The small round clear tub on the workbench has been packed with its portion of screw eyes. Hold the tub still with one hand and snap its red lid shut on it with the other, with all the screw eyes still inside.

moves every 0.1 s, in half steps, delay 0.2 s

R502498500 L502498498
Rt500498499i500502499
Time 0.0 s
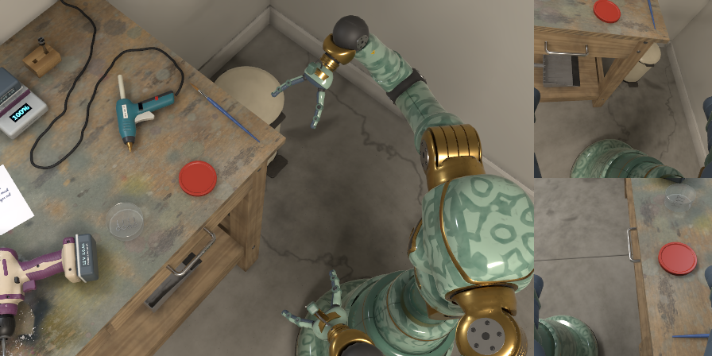C565 R521767418443554438426498567083t500451596i500549597e585793448 L524756324465557574576471558083t500550596i500451597e562774251

Rt500491495i500509495
Rt500483489i500517489 L504500500
Rt500480485i500521485
Rt500485487i500517486
Ri500510491
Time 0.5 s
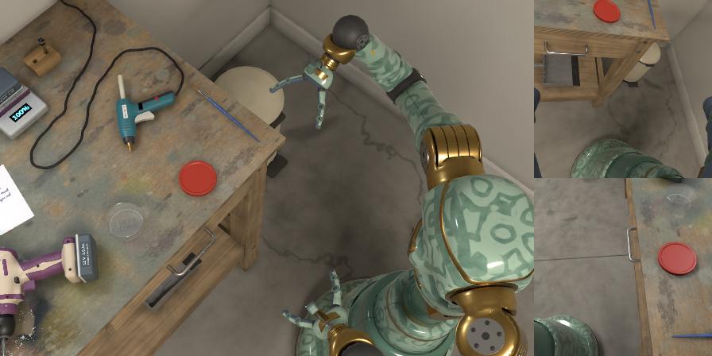C565 R521767418443554438426498567083t500432584i500567586e585793448 L524756324465557574576470558083t500550596i500451597e562774251

hold
hold
R502500498t500498498i500499500 L498498500
R492502498500502500500t500511508i500488509 L483498511500498502500
R478506497502504498500t500511509i500488509 L463498526498494506500
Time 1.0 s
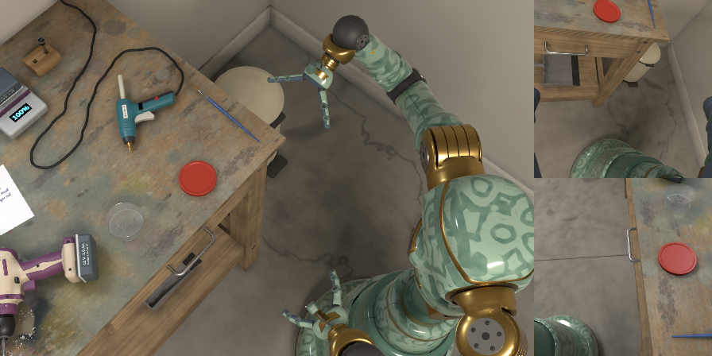C565 R521767418443554438426498567083t500429581i500573580e585793448 L524756324465557574576470558083t500550596i500451597e561774251

R464510494502506496500i500495504 L438500541498490508500
R452510494502508496500t500498498 L422500552498488510500
R448506494502510496500t500501501i500486508 L415498556495488512500
R448500492502510496500t500502502i500497502 L413498556495486512500
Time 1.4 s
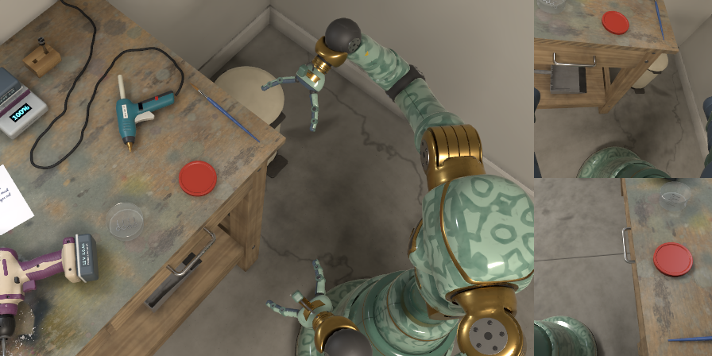C565 R515769417442556441428499570083t500438589i500562589e582790449 L513756331459556572574474563083t500550596i500451597e550774260

R448494490502508496500 L415500556495486512500
R448490490502508496500t500502501 L415500556495486512500
R449486488504510496500 L413498556497486512500
R450482490504510496500 L415498556497488512500
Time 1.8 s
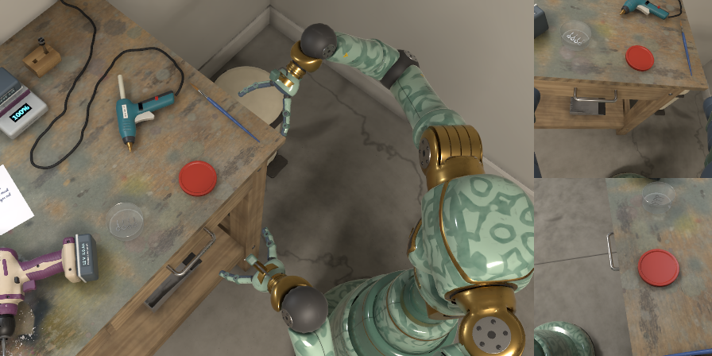C565 R500769415439559447434500575083t500440590i500558591e577779453 L491756346445554564568484572083t500550596i500451597e539771275

R452478492502510496500e452472492 L415498554497488512500
R454476490502510496500 L415498554495486512500
R455472486504508496500 L413500556495486512500
R459468486504508496500 L415500554497488512500
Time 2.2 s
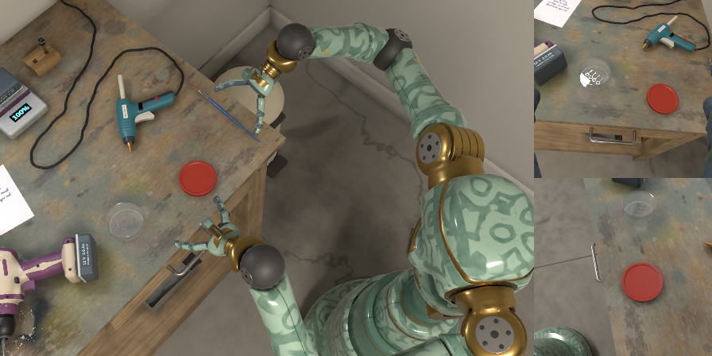C565 R489764414437562453440500580083t500440590i500559591e566771452 L471756359435551557562492578083t500550596i500451597e532766291

R464466488502508498500 L424498549498488510500
R470468489502506498500 L436498541498488508500
R478476491502504498500 L453500530498492506500
R486482493502504498500 L469500519500494504500
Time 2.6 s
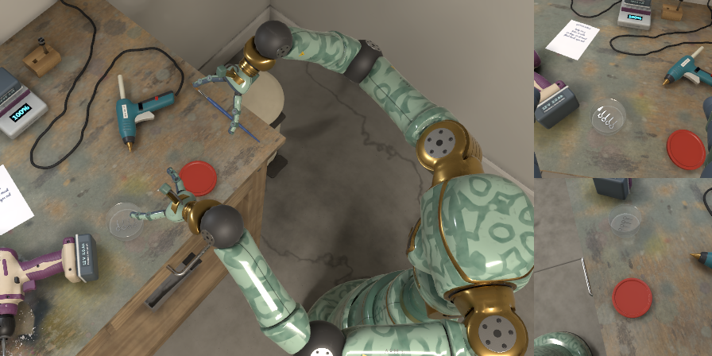C565 R480759413436564457444500583083t500440590i500559591e554770445 L455756370427547550556498583083t500550596i500451597e530759311

L486500507500496502500
R502496496
hold
hold
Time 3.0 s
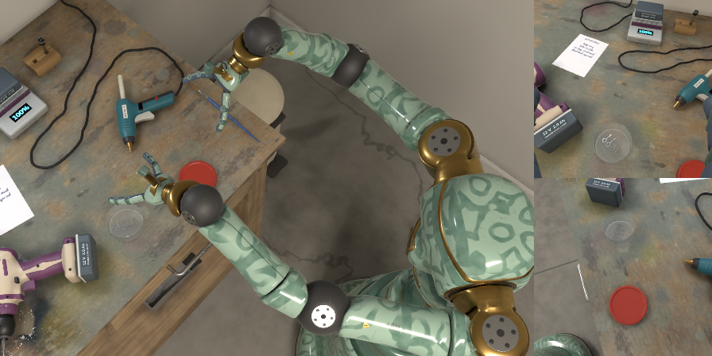C565 R477756412437566460446500584083t500440590i500559591e550769443 L448756374424546547553500585083t500550596i500451597e531755319

hold
L506498496
R504496498 L510498494
R506496498 L510498492
hold
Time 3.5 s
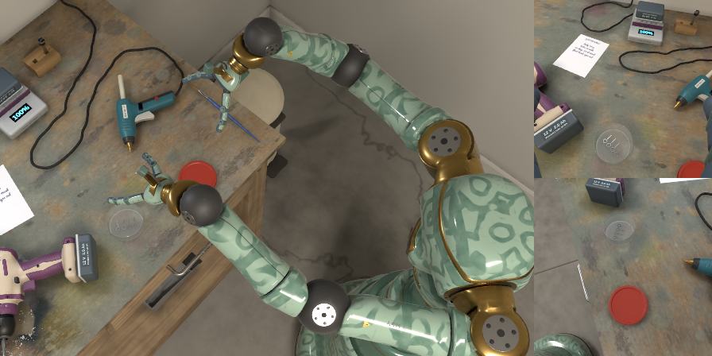C565 R477756412436566460446500584083t500440590i500559591e550769443 L449756374424546547552500585083t500550596i500451597e531755318

hold
hold
Re502496502
R502498496e510482510
Re515468517
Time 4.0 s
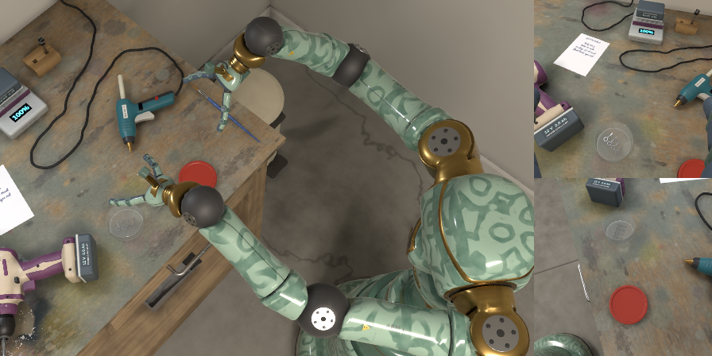C565 R478756412436566460446500584083t500440590i500559591e551768444 L449756374424546547552500585083t500550596i500451597e530756317

Re517464517
Re515468513
R504498496e514470511
Re512472509
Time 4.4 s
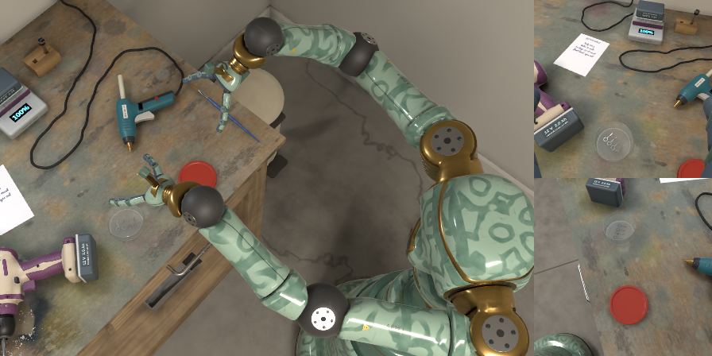C565 R478756412436566460446500584083t500440590i500559591e555761448 L449756374424546547553500585083t500550596i500451597e530756317

Re508476506
Re508476504 Le502498504
Re508476502 Le502498504
hold
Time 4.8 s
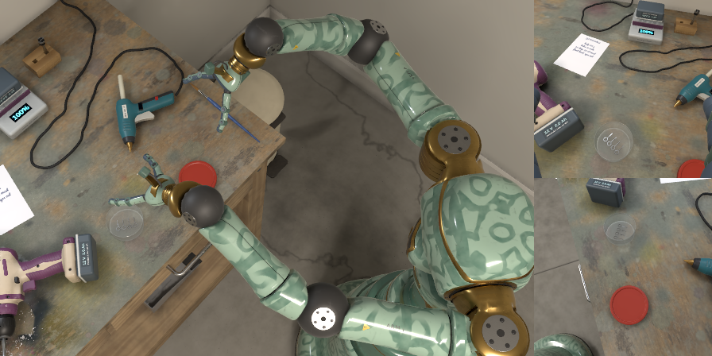C565 R478756412436566460446500584083t500440590i500559591e558755450 L449756374424546547553500585083t500550596i500451597e530756317

hold
hold
hold
R502500498 L506500498
